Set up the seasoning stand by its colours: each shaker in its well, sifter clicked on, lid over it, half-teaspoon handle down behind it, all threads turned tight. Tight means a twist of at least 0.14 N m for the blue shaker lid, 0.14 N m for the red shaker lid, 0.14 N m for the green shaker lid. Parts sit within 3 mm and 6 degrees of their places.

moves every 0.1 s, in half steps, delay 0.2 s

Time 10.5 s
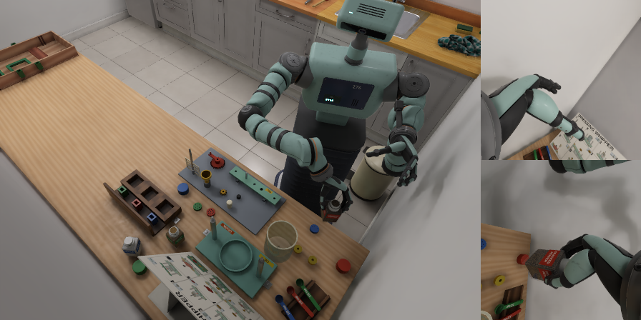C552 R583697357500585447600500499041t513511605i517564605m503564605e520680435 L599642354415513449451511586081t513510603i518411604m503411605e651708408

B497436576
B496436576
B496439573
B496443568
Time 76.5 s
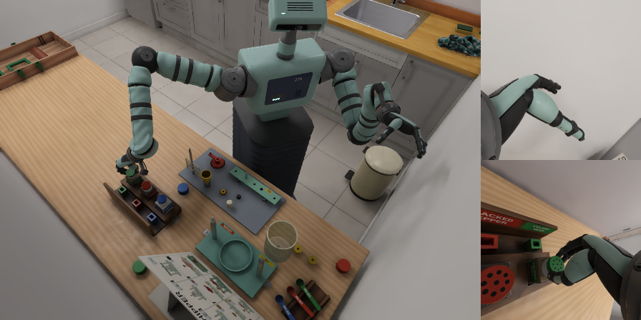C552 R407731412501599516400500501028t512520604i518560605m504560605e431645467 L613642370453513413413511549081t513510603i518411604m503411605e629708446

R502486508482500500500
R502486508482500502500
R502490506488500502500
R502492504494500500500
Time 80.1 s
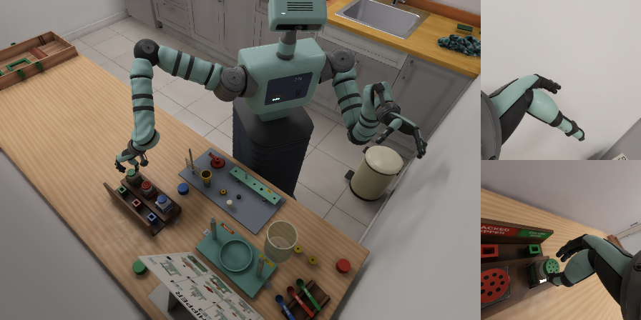C552 R407729412500600500400500501037t512515605i518565605m504564605e431643475 L613642370453513413413511549081t513510603i518411604m503411605e629708446

R502496502
hold
Rt500504500i500497500m500497500
Rt500509500i500492500m500492500
Rt500512500i500488500m500488500
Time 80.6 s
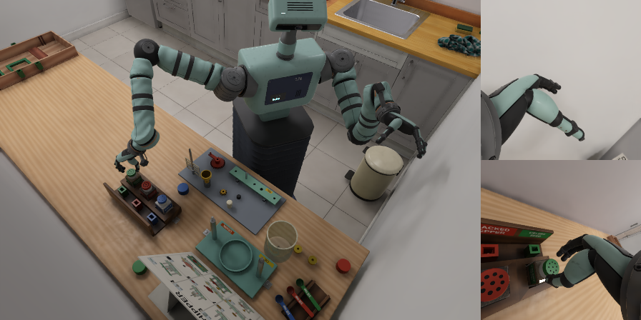C552 R407728412500600500400500500040t513513605i518566605m504566605e431643475 L613642370453513413413511549081t513510603i518411604m503411605e629708446

Rt500512500i500488500m500488500
Rt500503500i499497500m500499500
Rt501516495i499490497m500495498
Rt500502500i500496500m500496500
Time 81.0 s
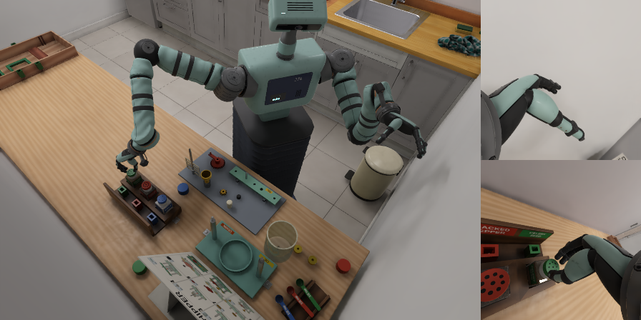C552 R407728412500600500400500500020t513523605i518555605m504555605e431643475 L613642370453513413413511549081t513510603i518411604m503411605e629708446

Rt501507498i500495499m500497499
Rt502517493i499489496m500493498
Rt500498501i500501501m500500501
Rt501509497i500494498m500496499
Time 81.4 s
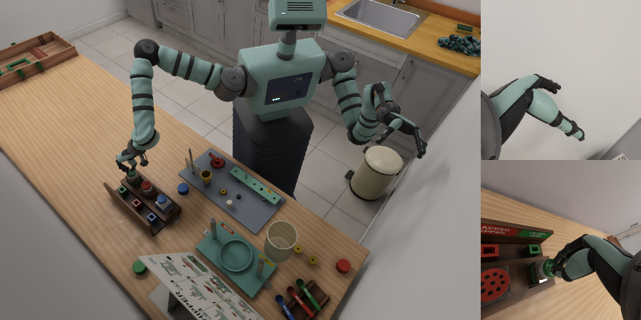C552 R407728412500600500400500500007t513531603i518549605m504551605e431643475 L613642370453513413413511549081t513510603i518411604m503411605e629708446

Rt499491504i501504502m500501502
Rt499494502
R500500504
R500506504m500501500
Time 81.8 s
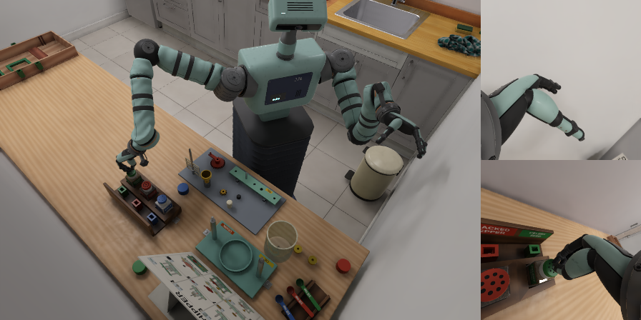C552 R407728412500600500400500500000t513535603i518547604m504548605e431643475 L613642370453513413413511549081t513510603i518411604m503411605e629708446

R502508502
R502510502
R502514502
R502518502t501498501
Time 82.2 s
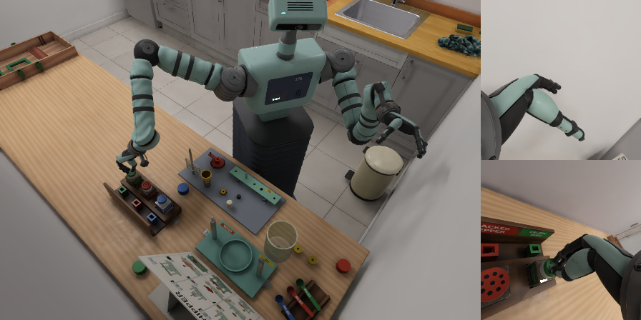C552 R407729412500600500400500500007t512530604i518550605m504549605e431643475 L613642371453513413413511549081t513510603i518411604m503411605e629708446

R500522502
R500524502i500499500
hold
Rt501497501
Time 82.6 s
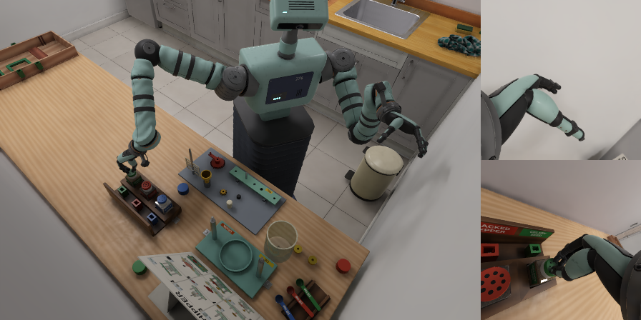C552 R407730413499600499400499501007t512531604i518550605m504550605e431644474 L614642371453513413413511549081t513510603i518411604m503411605e629708446

Rt501496501
hold
Rt501492501i500501500m499503501
R500516500t501485501i499508500m499510501
R500506500t502477500i499516499m499516500e498506502
R500486498502494498500t502469499i499524499m500523499e500502514
R502466492500486498500t501471498i499531498m500528498e502494522
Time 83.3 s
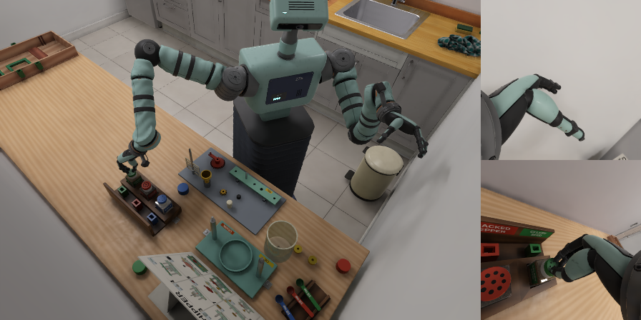C552 R407730412499600499400499500011t512528603i517552605m503552605e431644474 L613642371453513413413511549081t513510603i518411604m503411605e629708446

R510452474500478500500t499484499i500521499m501521499e502494510
R518452452500472500500t500495501i501509501m501510501
R523466426500470500500i501500502m500501502
R525482410500472500500t499502501i501497501
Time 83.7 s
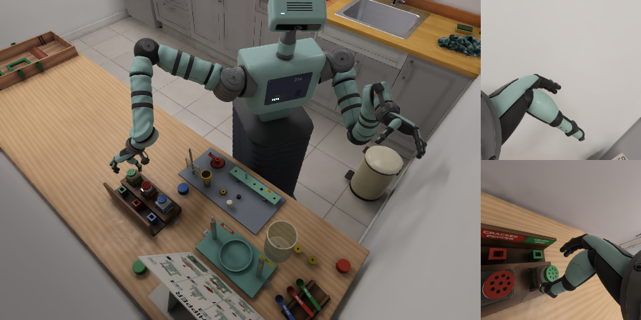C552 R408723407500600500401500488072t514497603i517582604m503581604e431643477 L612642370453513413413511549081t513510603i518411604m503411605e629708446

R525496404500472500500
R525502406498470500500m500499500
R527502408498470500500
R527504410498470500500
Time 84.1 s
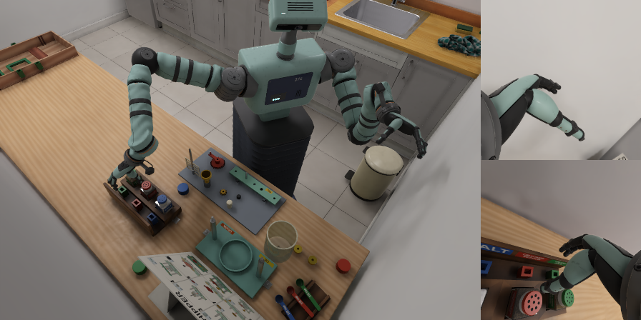C552 R413720387500600501406501466069t513499605i518580605m503580606e430646466 L613642370453513413413511549081t513510603i518411604m503411605e629708446

R527508408498472502500
R527510408498472502500
R527514408498470500500
R525516406498470500500
